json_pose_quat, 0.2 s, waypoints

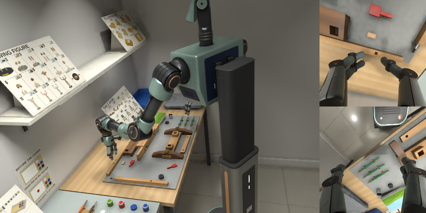R 433 -238 162, 0 0 -100, 0 100 0, 126, tips 0 -75 146, 12 74 147, -12 74 147. L 518 399 85, 0 -1 -100, -74 68 -1, 36, tips 0 27 145, 12 -26 147, -12 -26 147. Base. Camera -788 893 992, 75 -51 -42, -62 -77 -15
{"right": {"position": [0.433, -0.238, 0.162], "rotation": [0.001, 0.000, -1.000, 0.001], "gripper": 0.126, "thumb": [0.000, -0.075, 0.146], "index": [0.012, 0.074, 0.147], "middle": [-0.012, 0.074, 0.147]}, "left": {"position": [0.518, 0.399, 0.085], "rotation": [0.000, -0.402, 0.916, -0.003], "gripper": 0.036, "thumb": [0.000, 0.027, 0.145], "index": [0.012, -0.026, 0.147], "middle": [-0.012, -0.026, 0.147]}, "base": [0.000, 0.000, 0.000]}

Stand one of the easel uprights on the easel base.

{"right": {"position": [0.433, -0.237, 0.162], "rotation": [0.002, 0.000, -1.000, 0.000]}, "left": {"position": [0.521, 0.393, 0.086], "rotation": [0.000, -0.477, 0.879, -0.003]}}
